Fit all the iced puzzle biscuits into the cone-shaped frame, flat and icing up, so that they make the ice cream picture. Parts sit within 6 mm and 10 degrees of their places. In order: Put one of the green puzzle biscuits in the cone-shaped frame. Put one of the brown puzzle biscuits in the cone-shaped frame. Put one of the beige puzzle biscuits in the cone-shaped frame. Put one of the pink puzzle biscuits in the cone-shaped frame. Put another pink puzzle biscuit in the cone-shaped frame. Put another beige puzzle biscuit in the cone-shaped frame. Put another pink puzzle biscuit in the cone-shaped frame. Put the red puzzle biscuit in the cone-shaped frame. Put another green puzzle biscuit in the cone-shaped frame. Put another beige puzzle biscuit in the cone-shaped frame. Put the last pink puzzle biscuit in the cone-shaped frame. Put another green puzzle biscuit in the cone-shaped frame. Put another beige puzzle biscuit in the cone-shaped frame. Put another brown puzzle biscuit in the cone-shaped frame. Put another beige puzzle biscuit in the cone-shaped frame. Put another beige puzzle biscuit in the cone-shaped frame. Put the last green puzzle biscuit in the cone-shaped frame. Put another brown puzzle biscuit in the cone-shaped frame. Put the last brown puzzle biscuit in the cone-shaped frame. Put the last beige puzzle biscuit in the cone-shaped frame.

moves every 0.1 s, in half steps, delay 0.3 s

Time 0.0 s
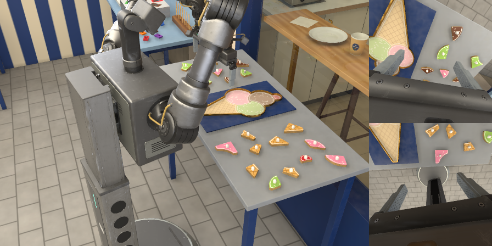C538 R529695573500600500552500414110e525601509 L514721667500600500448500586110e454637674

hold
R500496500 L500496500
R500484500e500484500 L500484500e500484500
R500468500e500466500 L500468500e500466500
R498452498e500452500 L500450498e500452500
R498442498e498448496 L500440498e500448498
R500442498e498450496 L500442498e498448498
R500446500e498452498 L500446500e498450498
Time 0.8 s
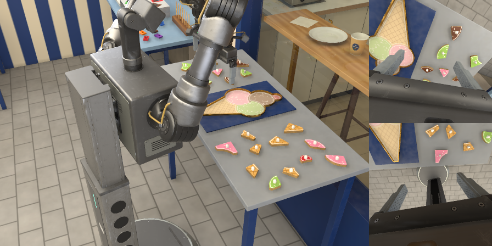C538 R530691573500600500552500414110e525595509 L514717667500600500448500586110e454632674

R500454500e500454500 L500454500e500454500
R500454502e500454500 L500454502e500454500
R500456500e500454502 L500456500e500454500
R500454500e500454500 L500456500e500454500
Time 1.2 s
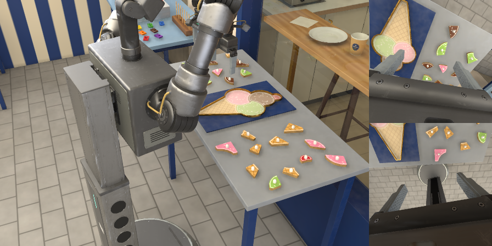C538 R529680573500600500552500414110e524586508 L514706667500600500449500586110e453622673

R500458498e502454502 L500458498e500456502
R500468500e506458506 L500468500e502460504
R500484500e504474506 L500482500
hold
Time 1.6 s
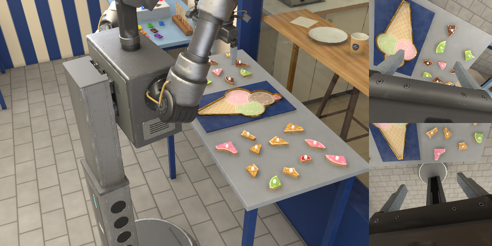C538 R529671573500600500552500414110e525577508 L514697667500600500448500586110e454613673

hold
hold
hold
hold
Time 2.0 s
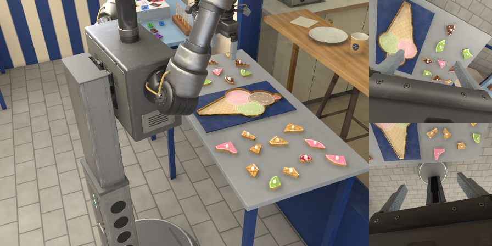C538 R529669573500600500552500414110e525574509 L514695667500600500448500586110e454610674

B500500497
L500500500 B500500490
B500500481
B500500472
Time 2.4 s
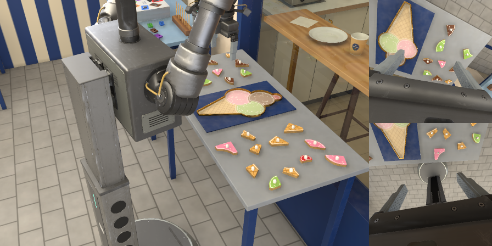C538 R529668573500600500552500414110e525574509 L514694667500600500449500586110e454610674

R502500496 B500500465
L502498496 B500500457
L502498496 B500500451
R500498498 B500500444
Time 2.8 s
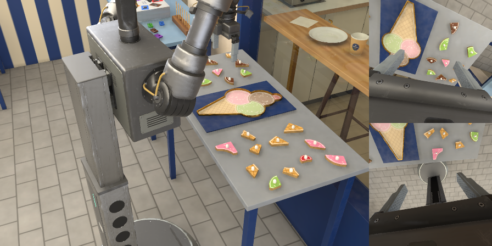C538 R532668568500600500546500411110e523574503 L522694662500600500454500589110e464610672

L502500498 B500500439
B500500433
R500500496 B500500428
B500500424
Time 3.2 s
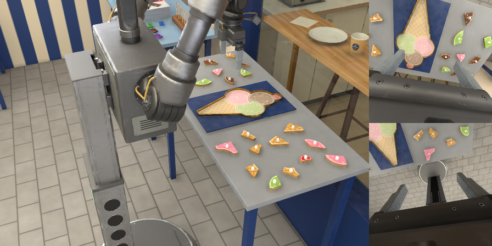C538 R536668554500600500532500405110e517574490 L541694648500600500468500595110e487610667

B500500422
B500500419
B500500415
B500500415
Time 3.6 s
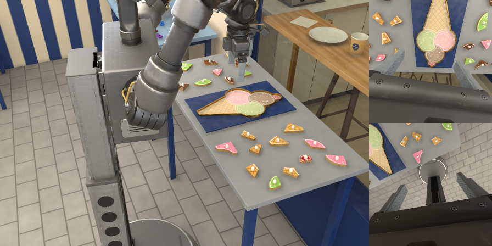C538 R538668532500600500511500401110e505574474 L563694624500600500489500599110e515610653

B500500414
B500500416
B500500416
B500500419
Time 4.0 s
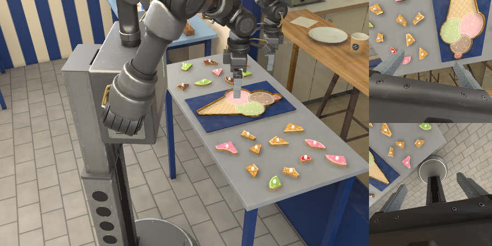C538 R535668509500600500486500401110e488574460 L581694591500600500514500599110e542610631

B500500421
B500500426
B500500429
B500500435
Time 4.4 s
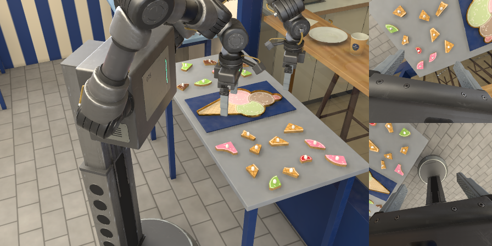C538 R526668487500600500463500407110e469574451 L591694555500600500537500593110e562610604

B500500440
B500500446
R500500502 B500500454
B500500460
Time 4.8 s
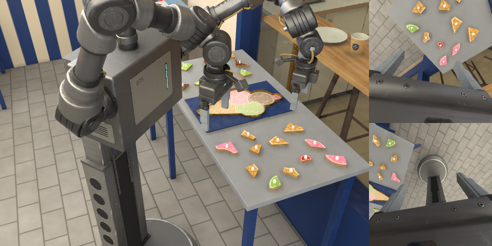C538 R514668470500600500445500417110e452574447 L592694524500600500555500583110e574610579

L500500504 B500500468
B500500476
B500500484
R502498502 B500500492
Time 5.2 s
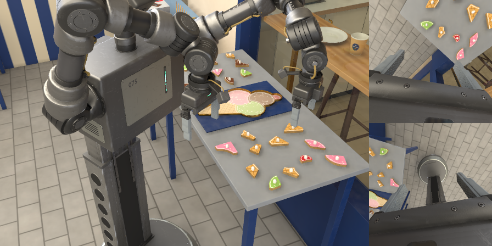C538 R505668461500600500434500425110e442574446 L590694505500600500566500575110e578610563

hold
R502500502 L500500502
hold
hold
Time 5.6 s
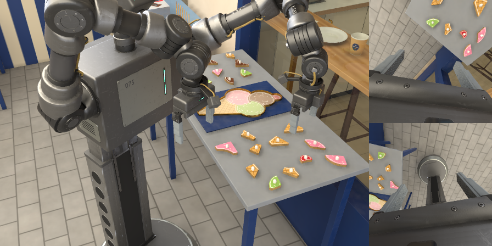C538 R502668459500600500431500427110e439574446 L588694499500600500569500572110e579610559

hold
R494500494500502500500 L498506500500502500460
R488500486500506500500e492504478 L496516502500504500460
R476500470500512500500e481512452 L494534506500506500460
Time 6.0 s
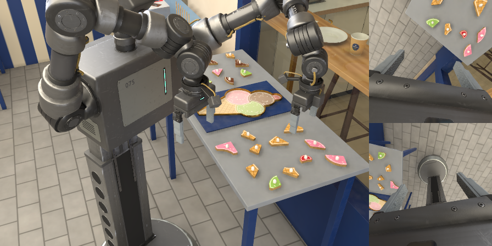C538 R503668459500600500431500427110e440574446 L589694499500600500569500573110e579610559

R463500454500518500500e471520430 L492552508500510500460
R447500433500526500500e455526415 L488576510500514500460
R435500417500532500500e439524415 L484594512500518500460
R423500405500536500500e425528415 L482610516500520500465e534576500
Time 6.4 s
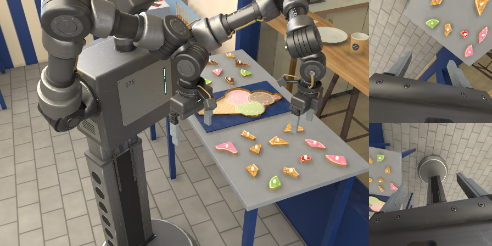C538 R499668455500600500426500432110e436576438 L588700500500600500572500570069e581613559

R417500399500536500500e417536417 L480618518500522500500e536586500
R415500397500538502500e413542421 L480622520500522500500e534596500
R415500395500538502500e413548425 L482620518500524500500e528594498
R415500393498540502500e413546441 L482616518500522500500e522588496
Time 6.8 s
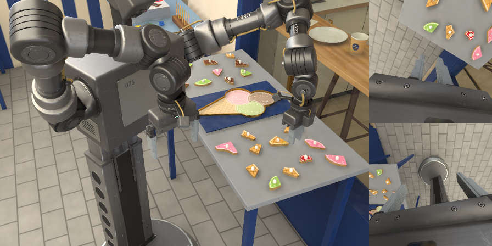C538 R485668437501600501413501451110e422581421 L584720503500600500580500560020e587626559

R415500393498538502500e413538459 L482612516498522500500
R417500397498540502500e418530475 L484598514498520500500e512578498
R421498405498538500500e426524485 L486582514500518500500e510572502
R431498417498536500500e438516495 L490560512500514500500
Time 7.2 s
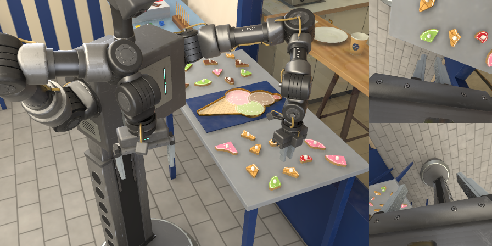C538 R469669417500600501403501474110e405590409 L581743506500600500588500547020e591643558

R443498431498530502500e452512499 L494544508500510500500
R457498447498524502500e470508500 L498526504498506498500
R469498460498518500500 L498516502
R482498474500510500500
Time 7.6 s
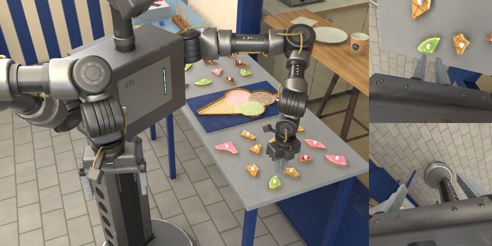C538 R455669400500600501400500498110e392595407 L579756508500600500593500538020e593654558

R490500486
R496500494
hold
hold
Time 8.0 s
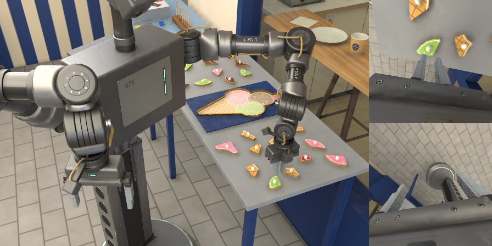C538 R450668394500600501400500506110e389596406 L579758509500600500593500537020e593655558

hold
L496510502
L494520502
L492534504
L492540504
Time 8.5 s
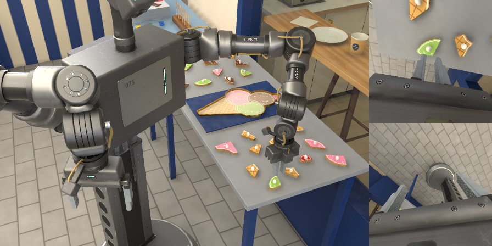C538 R450668394500600500400500506110e389596406 L579759509500600500593500537020e593656558

L492542504
L492538502
L496528500
L498518500
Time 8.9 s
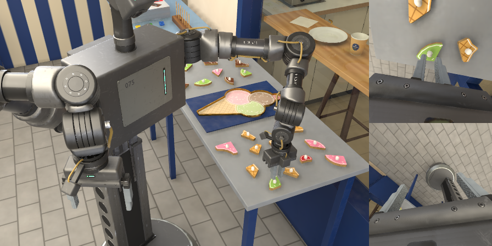C538 R450668394500600500400500506110e389596407 L577766509500600500593500537020e593661557

L500508500
hold
hold
L500500500500500500492
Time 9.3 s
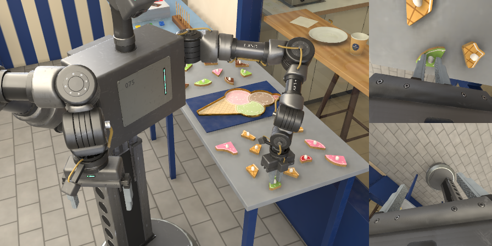C538 R450668394500600500400500506110e389596406 L576770510500600500593500537020e592664556

hold
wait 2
L500496500
L500486500
L500472500
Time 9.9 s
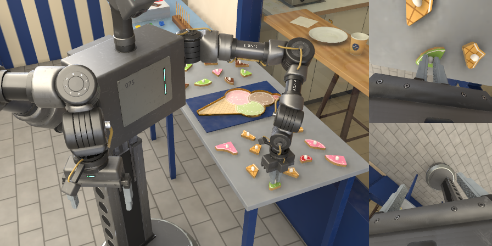C538 R450668394500600500400500506110e389596406 L576770510500600500593500537012e592664556

L500460508500504500500e504464510
L498454518502508502500e504462522
L498456538502516502500e505462540
L499462558500524500500e505474564
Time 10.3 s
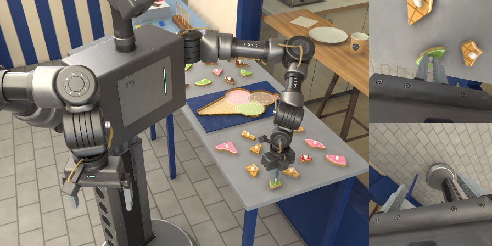C538 R450668394500600500400500506110e389596406 L577766510500600500593500536012e593661557

R500498502 L499474582500534500500e503494592
L499484602500542500500e497508610
L500494620502548500500
L500496626500550500500
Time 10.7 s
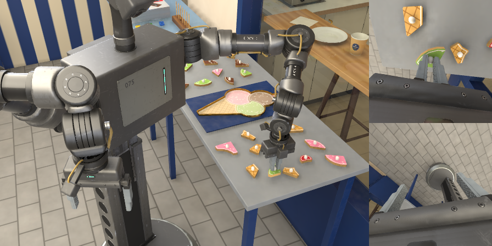C538 R450668394500600500400500506110e389596406 L576758520500600500598500522012e593656568

R500498500498502500500 L498498632500552500500e468516650
L498500632500552500500
L498500632500552500500
L500500632500552500500
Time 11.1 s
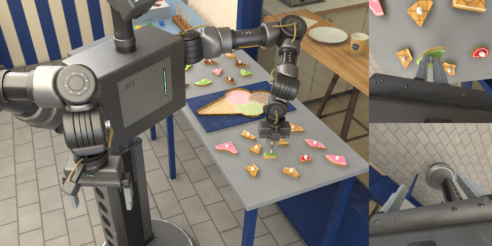C538 R450668394500600500400500506110e389596407 L576757544500600500599500489012e590658595

L498500632502554500500
L498500634502554500500
L498500630500554500500
L498500632500554500500e387508609
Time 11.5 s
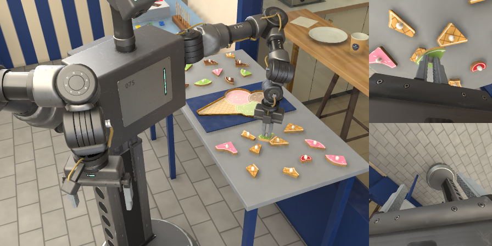C538 R450668394500600500400500507110e389596407 L576757569500600500590500455012e576661624

L498500632500554500500e391494589
L500500634502552500500
L500500632502552498500
L500500630500554498500
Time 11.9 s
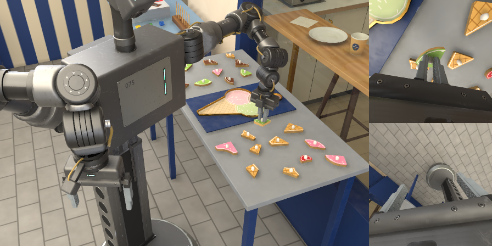C538 R450668394500600500400500507110e389596407 L576757595499600499568500427012e555663646

L500500626500554500500
L500502622500554500500e428492529
L499506604500548500500
L499510588502542498500
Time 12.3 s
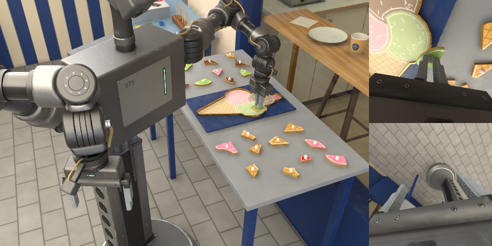C538 R450668394500600500400500507110e389596407 L575757620500600500539500408012e536660656

L499512566502534498500
L499512548502524500500
L500510530500514500500
L500506518500508500500
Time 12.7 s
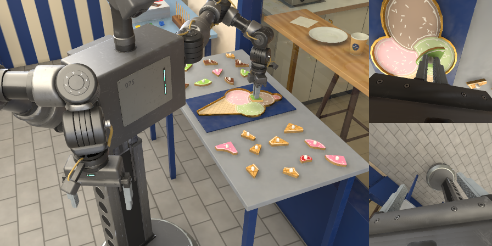C538 R450668394500600500400500507110e389596407 L575759638500600500511500401012e528659659

hold
hold
hold
hold
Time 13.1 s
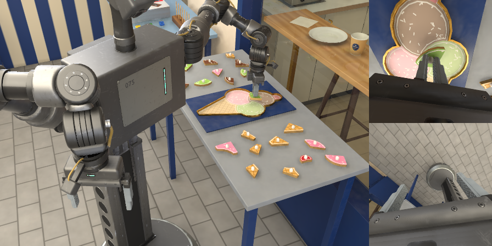C538 R450668394500600500400500507110e389596407 L575761642500600500504500400012e527659660

hold
L502500496
L506500490500502500500
L510502484500504500500
L512502482500504500500
L508500486
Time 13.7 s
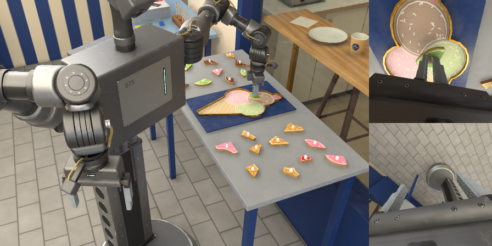C538 R450668394500600500400500507110e389596407 L576761642500600500504500400012e528659659

L506500490500502500500
hold
hold
hold
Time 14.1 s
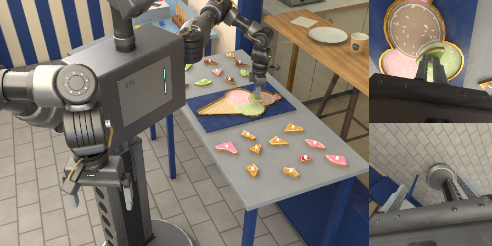C538 R450668394500600500400500507110e389596407 L577761639500600500502500400012e530659659

L500504502
L500508502e498512500
L500516500e502514500
L500522500
L498528500
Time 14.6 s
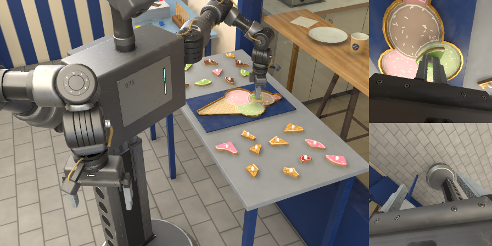C538 R450668394500600500400500507110e389596407 L578761639500600500502500400012e530659658

L500526500
L500522500
L502514500
hold
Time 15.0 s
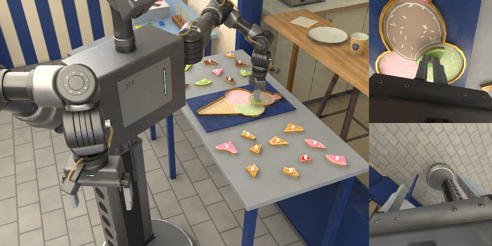C538 R450668394500600500400500507110e389596407 L577766639500600500502500400012e532662658

hold
hold
L498500500500500500507
hold
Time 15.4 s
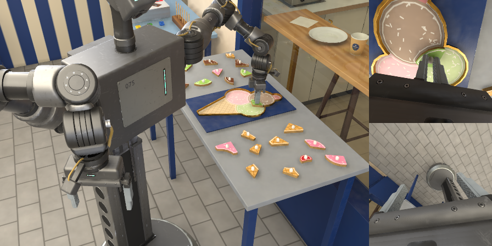C538 R450668394500600500400500507110e389596407 L578768639500600500502500400012e533662658

hold
hold
L500494500
L500484500
L498472502
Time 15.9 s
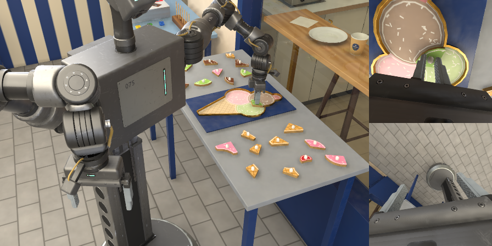C538 R450668394500600500400500507110e389596407 L577768639500600500502500400019e532662658

L494464508500498500500
L488462520500494500500
L478466536500488500500e458488515
L467474554500482500500e444494517
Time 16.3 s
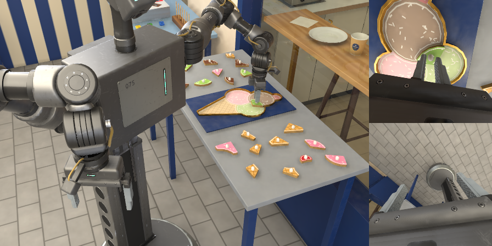C538 R450668394500600500400500507110e389596407 L577764639500600500502500400019e530660658

L457484573500476500500
L449492587500472500500
L443496599500470500500
L439498603500468500500e434496511
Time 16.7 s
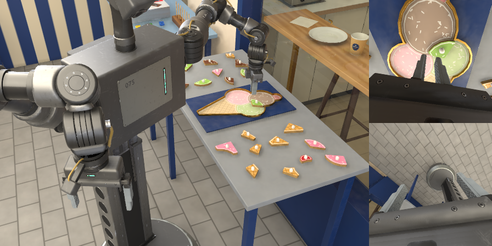C538 R450668394500600500400500507110e389596407 L572759649500600500513500401019e521658661

L437500603500468500500
L437502601500468500500
L441502599500468500500
L447500591502470500500
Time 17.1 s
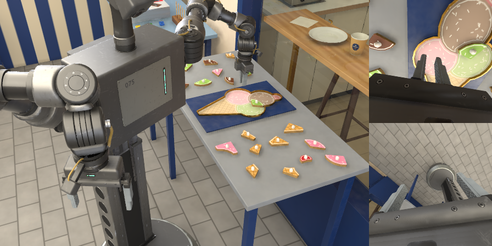C538 R450668394500600500400500507110e389596407 L560758668500600500533500406019e508657663

L455502577502474500500
L465502560502478500500e482512502
L475504544500484500500
L482504528500490500500
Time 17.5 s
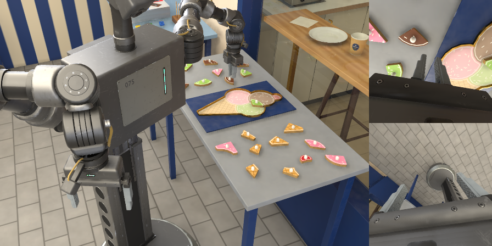C538 R450668394500600500400500507110e389596406 L550758686500600500551500414019e502656664

R500500500 L488502518500494500500
hold
L498500502
L500500500
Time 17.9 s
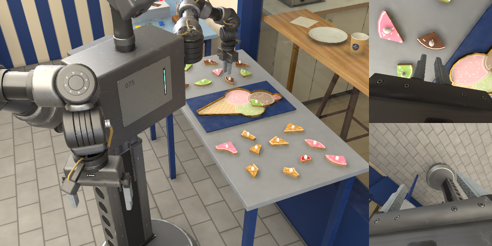C538 R450668394500600500400500507110e389596407 L546759693500600500558500419019e501658664

hold
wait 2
L506508504
L510518506
L518532510
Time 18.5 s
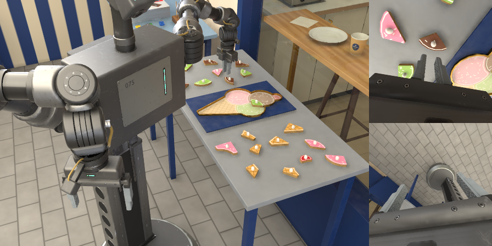C538 R450668394500600500400500507110e389596407 L546759693500600500559500419019e501658664

L520540512
L520542510
L512538506
L506528502
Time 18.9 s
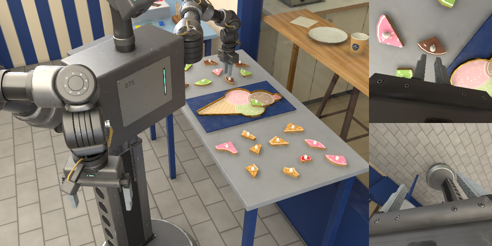C538 R450668394500600500400500507110e389596407 L548764694500600500559499419019e506663664

L502518502
hold
hold
hold
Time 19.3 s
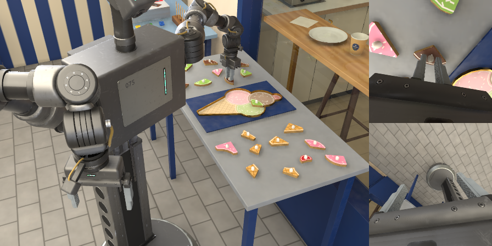C538 R450668394500600500400500507110e389596407 L550770695500600500559500419019e510667663

L500500500500500500492
hold
hold
hold
L500498500
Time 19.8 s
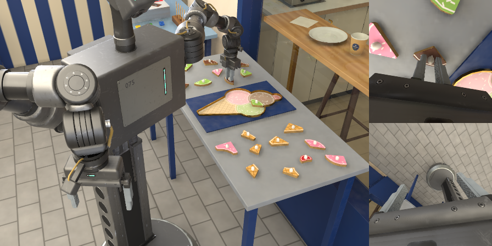C538 R450668394500600500400500507110e389596407 L550771696500600500558500419012e510667663

L500486500
L500472498
L502458494500504500500
L508452488500510500500
L518456476500524500500
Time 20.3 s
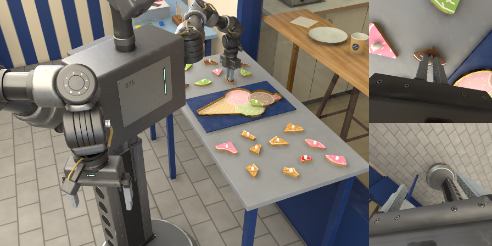C538 R450668394500600500400500507110e389596407 L550769696500600500559500419012e509666663

L528462462500538500500
L541474443500554500500e514468498
L551484431500564500500e526474496
L559494419500574500500e538484494
